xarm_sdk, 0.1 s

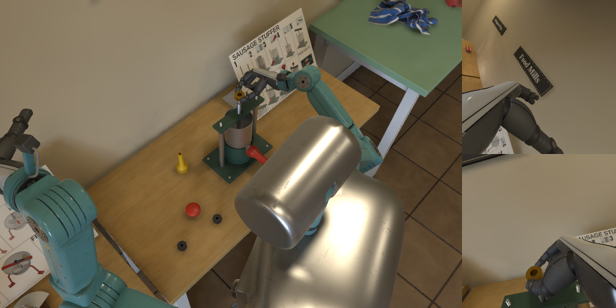R 372 -496 1097, 57 58 -58, 72 -70 0, 16, tips 14 24 124, 15 65 125, 6 45 62. L 541 131 1561, 64 -76 -11, -75 -65 14, 96, tips 15 12 123, 21 -106 124, 4 -106 125. Base. Camera 44 336 2048, 23 -52 -82, -92 -40 0
right.set_servo_cartesian([371.8, -496.0, 1096.7, 179.9, -54.6, 46.0])
right.set_gripper_position(142)
right.move_thumb(14.1, 23.8, 124.4)
right.move_index(15.0, 64.7, 125.0)
right.move_middle(6.5, 45.1, 62.3)
left.set_servo_cartesian([540.9, 131.4, 1560.7, 128.2, -79.8, 2.3])
left.set_gripper_position(850)
left.move_thumb(15.1, 11.9, 123.1)
left.move_index(21.2, -105.6, 124.3)
left.move_middle(4.1, -106.2, 125.3)
base.move(0.0, 0.0, 0.0)

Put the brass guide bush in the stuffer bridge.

right.set_servo_cartesian([371.8, -496.0, 1091.8, 179.5, -54.7, 46.3])
right.set_gripper_position(9)
right.move_thumb(15.4, 38.9, 121.1)
right.move_index(17.1, 49.9, 120.6)
left.set_servo_cartesian([540.8, 131.6, 1560.7, 128.1, -79.8, 2.4])
